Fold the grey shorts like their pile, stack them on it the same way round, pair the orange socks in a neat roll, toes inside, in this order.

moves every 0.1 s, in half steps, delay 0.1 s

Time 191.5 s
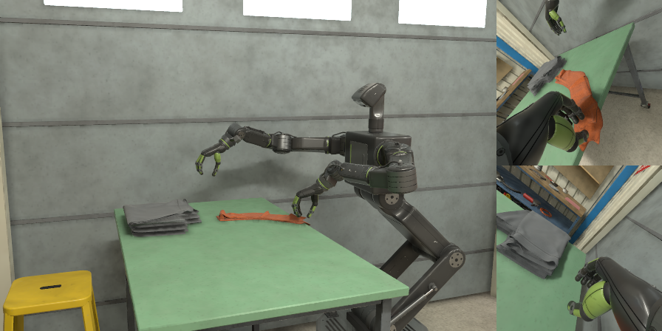C509 R456590755483598495405482473040t515519625i521574626m504574625r487575622l472576609e542564815 L557621695489599504594511467022t515472624i521434625m504435625r487434622l472432609e627571620

L514498496501506506500t500505500i500495500m500495500r500495500l500495500
L511500495502506508500t500505500i500495500m500495500r500496500l500495500
L511502495505504511500t500506500i500495500m500495500r500495500l500495500
L510504496505504511500t500505500i500495500m500495500r500495500l500495500
L511506498505504511500t500506500i500495500m500495500r500495500l500495500
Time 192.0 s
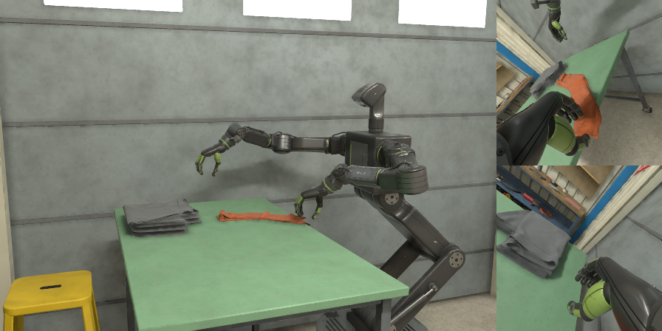C509 R456590755483598495405482473040t515519625i521574626m504574625r487575622l472576609e542564815 L559621694482598508591520463038t515480624i521427625m504426625r487426622l472424609e635572618

L508506498505504511500i500496500m500496500r500496500l500496500
L508508498506504513500t500504500i500497500m500497500r500497500l500497500
L506508499507502519500r500498500l500498500
L507510500510500524500i500498500m500498500r500498500l500498500
L507510500511500526500
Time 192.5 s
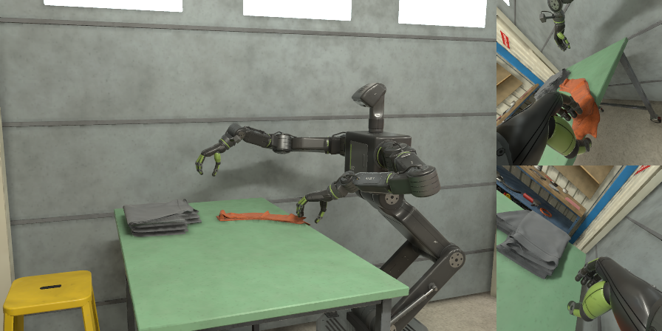C509 R456590755483598495405482473040t515519625i521574626m504574625r487575622l472576609e542564815 L560624693468594514586535462049t514485624i521421625m504421625r487421622l472419609e644574618

L507512500511500526500t501502500i500498500r500498500l500499500
L506514499511500526500m500499500l500499500
L506514499510500524500m500499500l500499500
L504512500509500523500t500501500
L504508502507502519500i500499500m500499500r500499500l500499500
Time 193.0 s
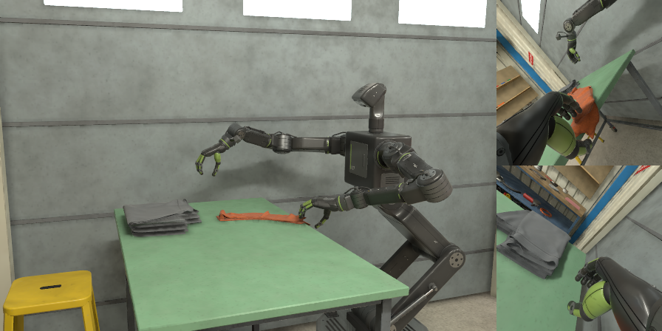C509 R456590755483598495405482473040t515519625i521574626m504574625r487575622l472576609e542564815 L561627693447582523575557468053t515487624i521419625m504419625r487419622l472417609e652578619

L498508504507502515500
L494506506505500511500t500501500
L490504506502500508500
L491502508502500508500
L494502506
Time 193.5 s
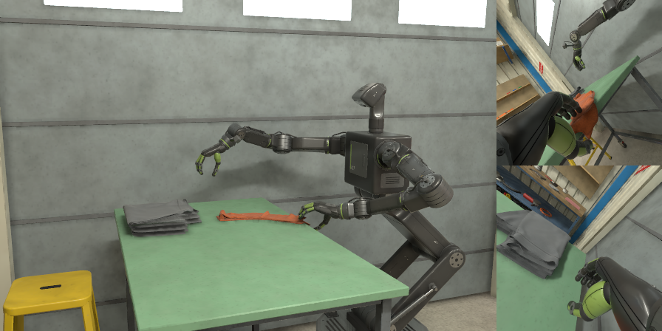C509 R456590755483598495405482473040t515519625i521574626m504574625r487575622l472576609e542564815 L559629694439574528568567470055t515488624i521419625m504419625r487418622l472416609e651582619

hold
hold
hold
L500500500501502502500t500502500i500497500m500497500r500497500l500498500
L496502500501504502500t500504500i500495500m500495500r500495500l501499500
